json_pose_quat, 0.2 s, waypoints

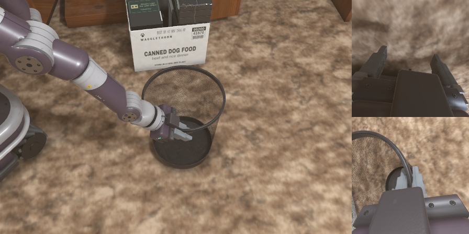R 411 -659 267, 44 -55 -71, -85 -50 -15, 11. L 410 -47 154, 0 0 -100, 0 -100 0, 94. Camera -36 -916 1170, 45 30 -84, 58 -82 2
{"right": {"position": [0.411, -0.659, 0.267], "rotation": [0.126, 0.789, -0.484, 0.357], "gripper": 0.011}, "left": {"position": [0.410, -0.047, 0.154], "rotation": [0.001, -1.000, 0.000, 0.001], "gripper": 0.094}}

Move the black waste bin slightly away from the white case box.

{"right": {"position": [0.411, -0.668, 0.279], "rotation": [0.103, 0.780, -0.492, 0.374], "gripper": 0.000}}
